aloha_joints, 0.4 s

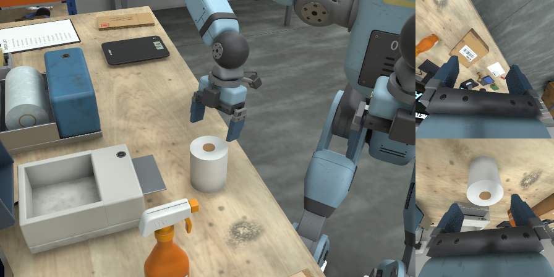R joints -23 116 9 137 -100 57 -104, 416 -404 158, 24 -7 -97, 26 97 0, 94. L joints 101 6 -80 74 -82 103 -109, 608 -55 352, 0 0 -100, 0 100 0, 94. Torso joints 331. Camera 1124 -102 737, -71 -32 -63, -42 91 2
[1.765, 0.096, -1.402, 1.299, -1.431, 1.800, -1.906, 1.00, -0.402, 2.033, 0.154, 2.383, -1.748, 0.992, -1.816, 1.00, 0.331]

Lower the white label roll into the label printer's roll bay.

[1.764, 0.095, -1.403, 1.297, -1.431, 1.800, -1.907, 1.00, -0.433, 2.036, 0.160, 2.375, -1.767, 0.978, -1.806, 1.00, 0.331]
